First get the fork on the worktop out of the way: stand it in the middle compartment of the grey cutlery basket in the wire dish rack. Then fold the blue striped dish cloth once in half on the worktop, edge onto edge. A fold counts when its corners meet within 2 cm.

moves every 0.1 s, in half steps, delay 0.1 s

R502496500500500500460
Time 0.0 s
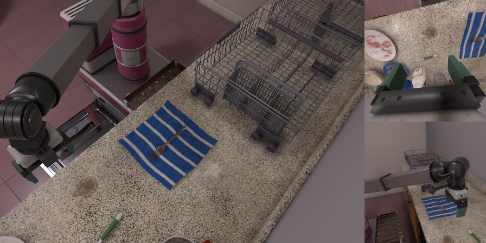C558 R428660319500600500566500575094e429621343

R505500503498502500460
R509502506496504501460
R517506513489510501475
R524510518483516502500
R533518527479522501500
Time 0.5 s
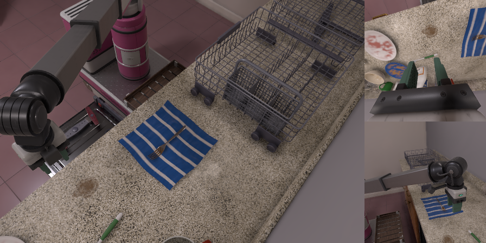C558 R431662321499600493571505570030e432623348

R541522533479526501500
R548526539481532501500
R551528542485534500500
R556530547490536500500
R559530552494538499500
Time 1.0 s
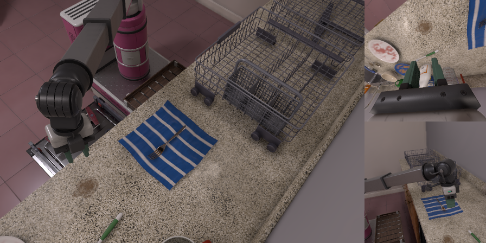C558 R443669331495598480587514547030e444631364

R563530555496540499500
R565532555496540499500
R564532557497540497500
R566530560497538497500
R566528560496538499500
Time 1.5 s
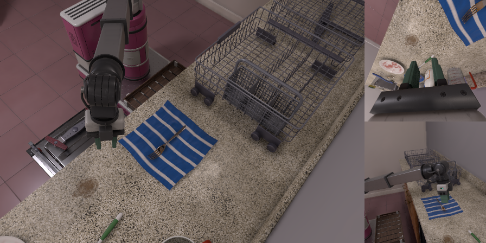C558 R458678344489597479598514514030e461639378

R569530561496538499500
R569530561494540499500
R569530561494540499500
R571532561494538499500
R571534561494538499500
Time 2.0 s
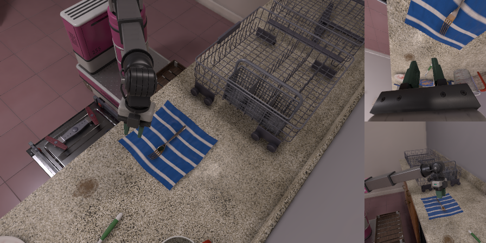C558 R476686359483596479597513480030e479648393

R573536563492538498500
R573538563490538498500
R575540564488536497500
R575542562486536497500
R570542557485534494500
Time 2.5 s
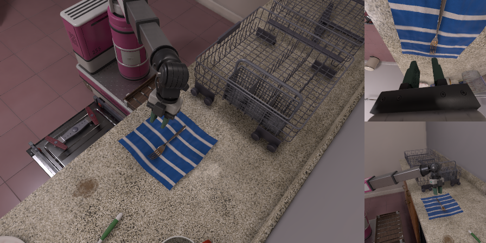C558 R494697375478595477585507448030e497658409

R562540550487530495500
R550530541490522498500
R534520529492516498500
R521510516
hold
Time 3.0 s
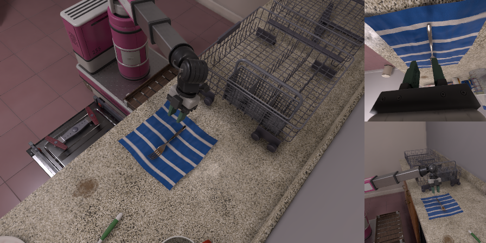C558 R505704384476593473575500434030e507665419

hold
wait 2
R500498500500502500500
hold
R502496500
hold
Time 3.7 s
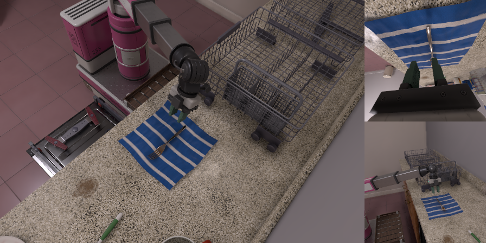C558 R505704384476593473574500433030e508666420

hold
hold
R500508494497498503500
R499520487492498506500
R501536480489498510500
R500544473487498511500
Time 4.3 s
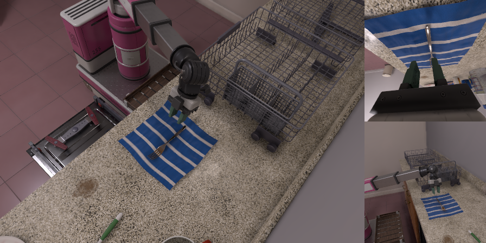C558 R505706383474592471575500434030e509668419

R500546473484498513500
R499546477487498511500
R501540488492500506500
R501534494
R500526498
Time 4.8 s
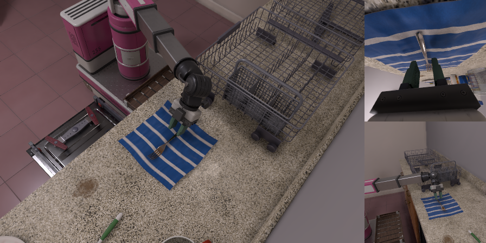C558 R505719377466586462575500434030e512683419

R500518500
hold
hold
R502498500
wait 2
R500500500
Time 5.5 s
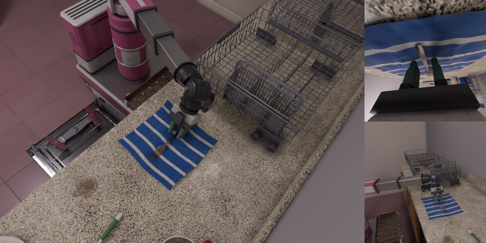C558 R505722377466586462575500434030e512685419

R500504500
R500508500
R502508500
R502508500
R500498500
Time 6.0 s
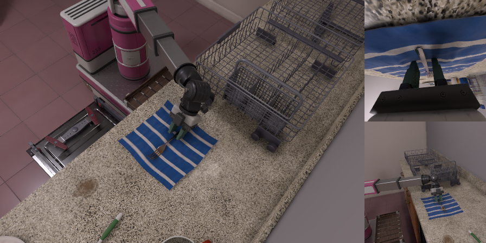C558 R505723377466586462575500434030e512686419

R500498500
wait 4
R502498500
hold
hold
R500496500500500502490
R500496500500500502490
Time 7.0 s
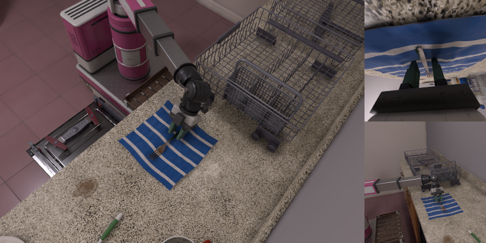C558 R505723377466586462575500434030e512686418

R502498500500500500490
R501498502500500500480
hold
R500498500
hold
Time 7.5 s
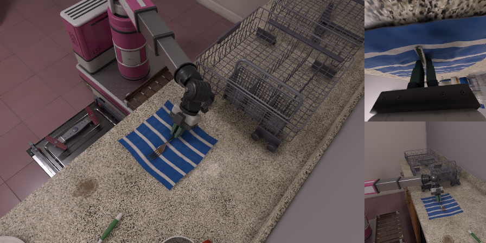C558 R505723377466586462575500434009e512686419

hold
R502492500
R502480500
R500464500
R500448502
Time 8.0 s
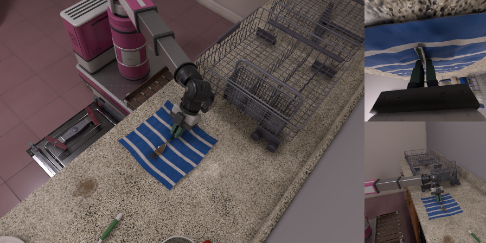C558 R505721377466586462575500434009e512683418

R500444500
R502454500
R502472500
hold
R500494500
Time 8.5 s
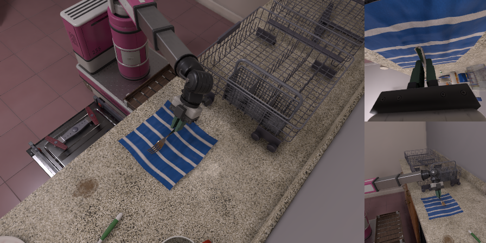C558 R505711377466586462575500434009e512675418

hold
hold
R506492501499500496500
R514486501500502490500
R522474501504504483500
R532468504506504477500
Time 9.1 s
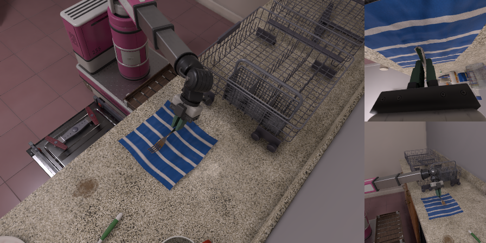C558 R506710377468587462575498434009e512673418

R540458506507506471500
R546452507508506467500
R550448506511506464500
R552448507511506464500
R551446509513506464500
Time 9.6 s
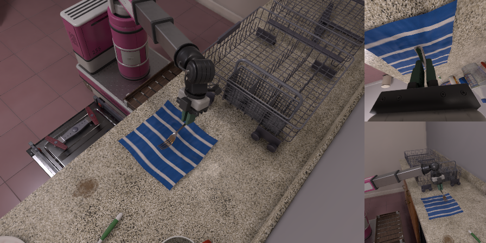C558 R517698378493595470568483429009e511658415

R551448511515506465500
R550448513517504465500
R550446513517504465500
R550448513518504467500
R552448513520502468500
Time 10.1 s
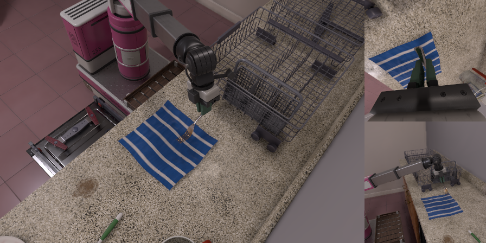C558 R529686381519596482559474424009e511648412

R552446515520500468500
R552446515520500468500
R549446516522500468500
R551448517526498469500
R549446516526498471500
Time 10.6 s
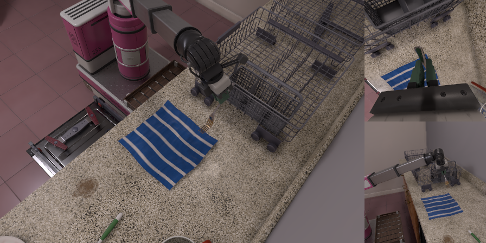C558 R543672385548588500550473418009e511638406

R551446517526496471500
R549446518526494471500
R551448517527494474500
R549448516529492476500
R551448517529490476500
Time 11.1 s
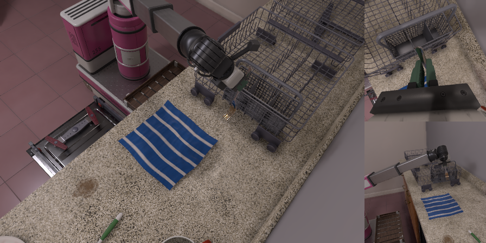C558 R556659389566572522548481414009e515633400

R549450518529490476500
R549452518529490476500
R549458516528488478500
R548468516527486482500
R540480512522488485500
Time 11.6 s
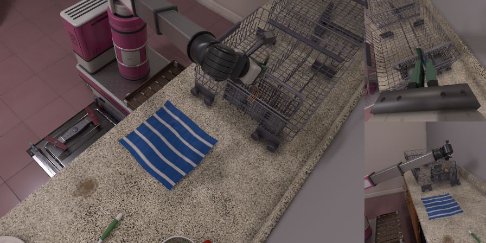C558 R567648393575551541553491415009e521633394

R529492509517492488500
R517500504510496492500
R509504504505498497500
hold
R502500500
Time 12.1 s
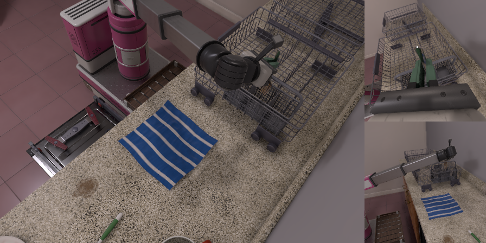C558 R573647395576538553558497418009e527637391

hold
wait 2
R501510502500500502500
R503526505499498504500
R505548505497498505500
R507566506494498507500
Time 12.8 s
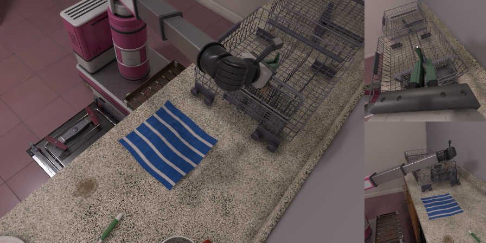C558 R574649395575539553558498419009e527639391

R509576506494500509500
R511578507493500511500
R511574507494500509500
R509568504494500509500
R507552504
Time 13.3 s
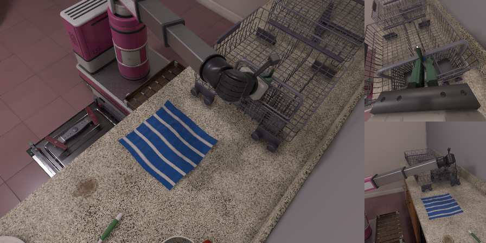C558 R576668397572547551559498419009e531652394

R505538503497500505500
R503524503
R502514500
hold
R500500500
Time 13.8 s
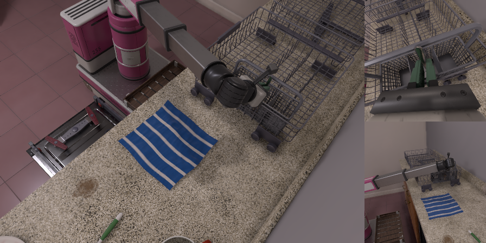C558 R577677397570551550559498419009e532659395

hold
hold
R500498500500500502533
hold
hold
hold
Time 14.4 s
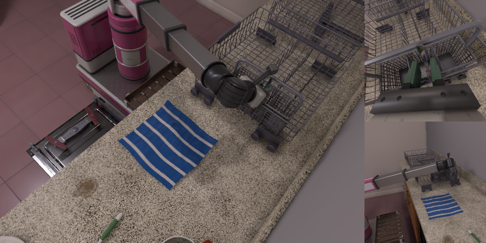C558 R577678397570552550559499419039e532659395

hold
hold
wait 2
R495492497
R486486490
R474476479498500500500
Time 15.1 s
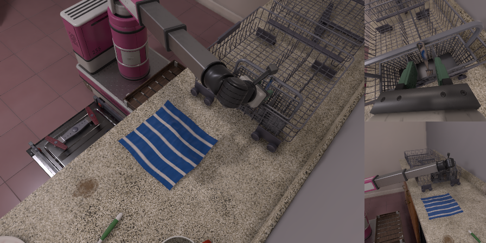C558 R576677397570552550559499419042e531658394

R467468469494500500500
R459462459488502505500
R456464452481502510500
R454478445475504517500
R454498443470504519500
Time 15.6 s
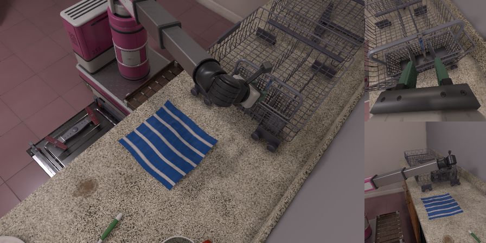C558 R567670388568557545558494419042e525650389

R450522442469502523500
R442540444469502525500
R437556445470500528500
R434564451472500530500
R435570453473498533500
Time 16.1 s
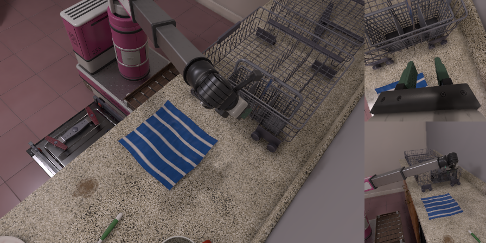C558 R553677374555579526559485421042e518646384

R435574455475496533500
R434576453479494534500
R431574454481494534500
R431574454481492536500
R431574454483492537500
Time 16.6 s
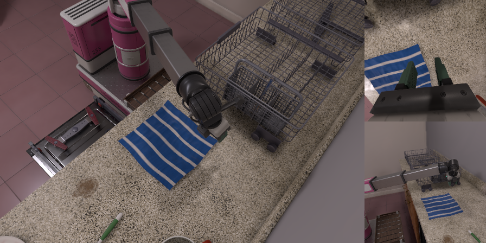C558 R536696362529595510566488426042e514656380

R437566455485492533500
R446556460491492529500
R462540470493494521500
R476522480495496513500
R488508491498498508500
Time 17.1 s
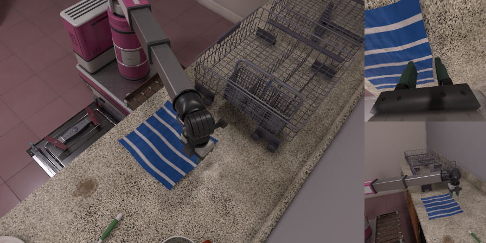C558 R521712351502600500573499432042e512669374

hold
hold
hold
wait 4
R504514501500500500486
R506530501
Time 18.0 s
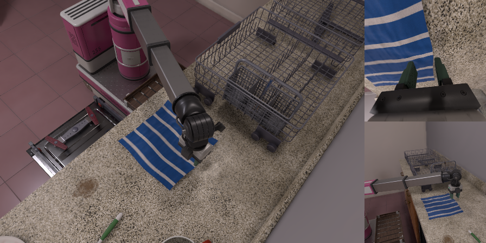C558 R520713350500600500573500432042e512671374

R506546500500502500500
R504550499
R504542501
R502530500
R502516500
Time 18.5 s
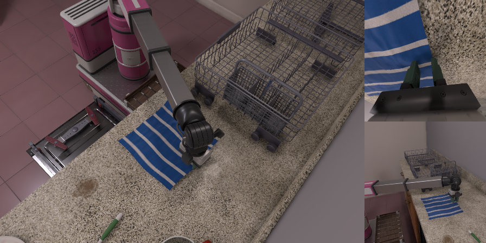C558 R521724350500600500573500431028e513681374

R502508500
hold
hold
R502504500500500500497
hold
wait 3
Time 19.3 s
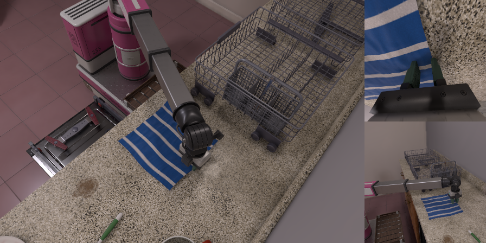C558 R521726350500600499573500431028e512681374

R500504502500500500497
hold
R500504502500500500497
hold
R502504500502500500497
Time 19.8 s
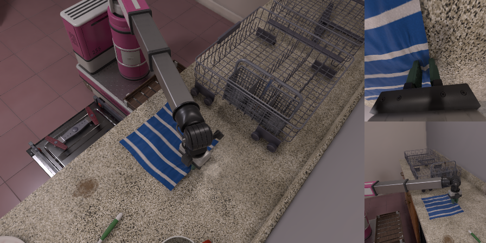C558 R521726350500600499573499431019e512681374

hold
R502504500500500500497
hold
R500504502500500500497
hold
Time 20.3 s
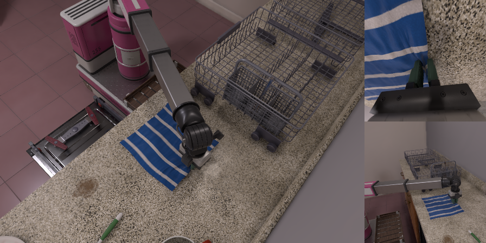C558 R521726350501600499573499431010e512681374

R500504502500500500497
hold
R502504500500500502497
hold
hold
